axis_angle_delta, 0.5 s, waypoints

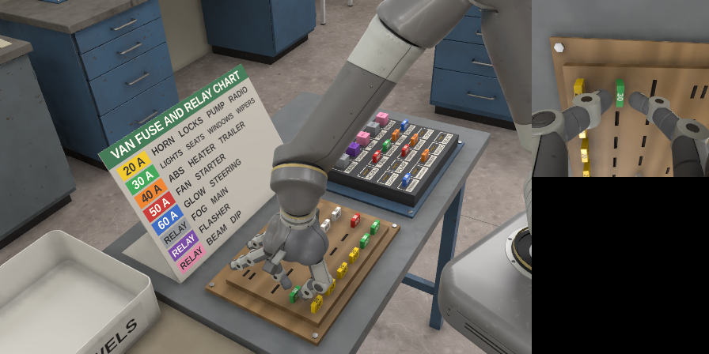R 372 293 38, 10 3 -99, 94 33 10, 18, tips 0 -21 176, 30 122 160, 0 20 178, -30 124 157. Camera -207 689 799, 69 -43 -58, -58 -81 -9

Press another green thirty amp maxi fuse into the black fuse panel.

position: 0.0 0.0 -1.0; rotation: 0.95 -0.25 0.16 0.4; gripper: 1.6; thumb: 0.0 0.2 0.0; index: 0.0 0.3 -0.3; middle: 0.0 -0.3 0.0; ring: 0.0 0.0 0.0
